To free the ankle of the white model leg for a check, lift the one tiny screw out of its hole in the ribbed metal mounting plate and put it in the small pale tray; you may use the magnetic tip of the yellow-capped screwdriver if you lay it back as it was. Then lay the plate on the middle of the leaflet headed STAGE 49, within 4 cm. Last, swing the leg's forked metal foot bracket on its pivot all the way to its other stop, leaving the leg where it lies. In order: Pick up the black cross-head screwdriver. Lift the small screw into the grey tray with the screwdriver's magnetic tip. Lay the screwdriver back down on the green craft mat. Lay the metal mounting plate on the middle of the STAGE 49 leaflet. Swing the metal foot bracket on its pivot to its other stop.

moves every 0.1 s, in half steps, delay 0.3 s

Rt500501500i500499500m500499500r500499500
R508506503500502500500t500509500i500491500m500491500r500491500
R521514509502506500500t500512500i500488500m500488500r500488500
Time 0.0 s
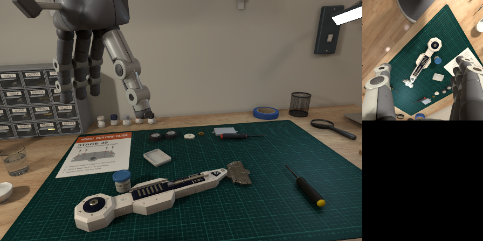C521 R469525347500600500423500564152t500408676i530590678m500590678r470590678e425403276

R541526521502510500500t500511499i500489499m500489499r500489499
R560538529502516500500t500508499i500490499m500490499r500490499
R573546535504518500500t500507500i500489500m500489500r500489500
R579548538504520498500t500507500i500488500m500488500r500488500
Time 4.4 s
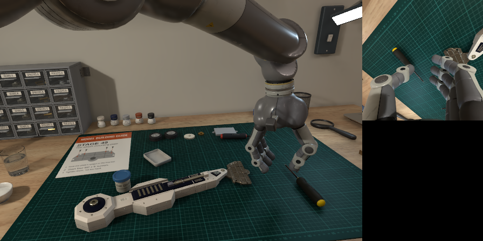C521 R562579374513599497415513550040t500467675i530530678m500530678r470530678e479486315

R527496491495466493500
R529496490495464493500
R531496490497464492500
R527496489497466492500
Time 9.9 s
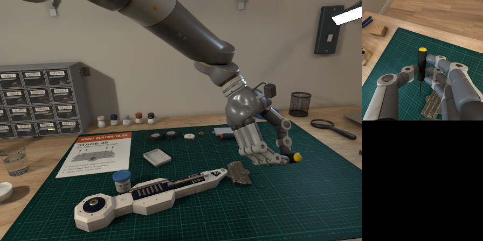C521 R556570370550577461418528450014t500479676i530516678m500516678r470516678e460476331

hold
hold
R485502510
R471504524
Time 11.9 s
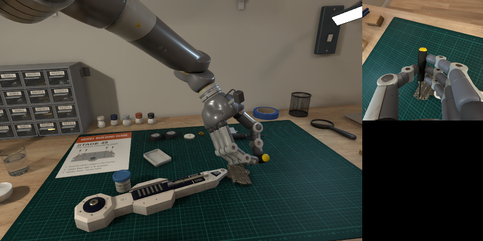C521 R543576380550577461418528450014t500479676i530517678m500516678r470516678e454481336

R500492500
R500490500
R500486500
R500484500
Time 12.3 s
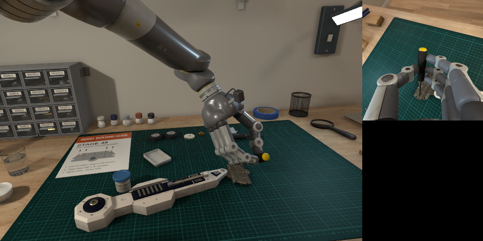C521 R543575380550577461418528450014t500479676i530516678m500516678r470516678e454481336

R500484498
R500486498
R498484500
R494484499
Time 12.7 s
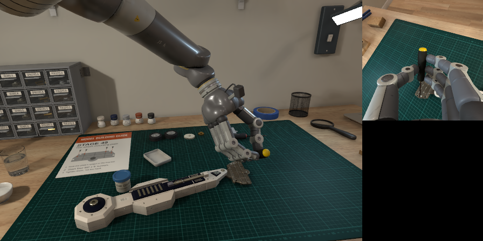C521 R543572380550577461418528450014t500479676i530516678m500516678r470516678e453478336

R489488495
R485492494
R489496495
R496496499
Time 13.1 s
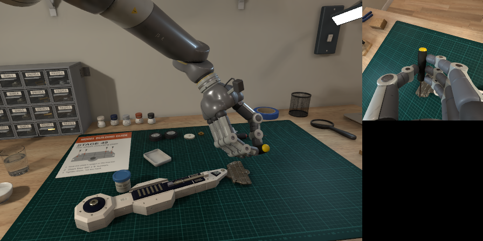C521 R542569379550577461418528450014t500479676i530516678m500516678r470516678e452474336

R498500498
hold
hold
hold
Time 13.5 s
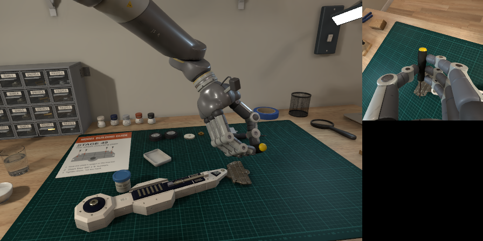C521 R540569378550577461418528450014t500479676i530516678m500516678r470516678e451472336

R506508501
R512518502
R512526500
R510524501
R504516501
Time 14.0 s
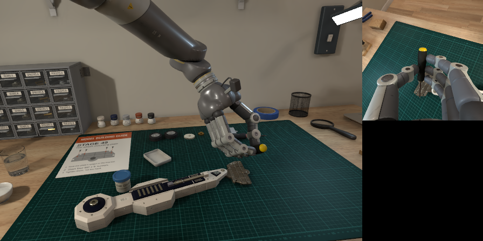C521 R542571379550577461418528450014t500479676i530516678m500516678r470516678e452475336

R502506502
hold
hold
hold
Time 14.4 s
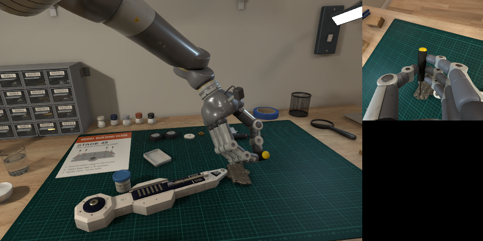C521 R543575379550577461418528450014t500479676i530516678m500516678r470516678e453479336

R500502500
R500506498
R500506498
R500504500
R500502500
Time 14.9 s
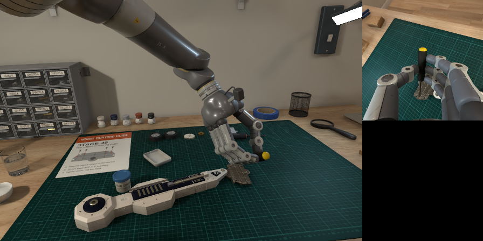C521 R543575379550577461418528450014t500479676i530516678m500516678r470516678e453479336

R500502500
hold
hold
hold
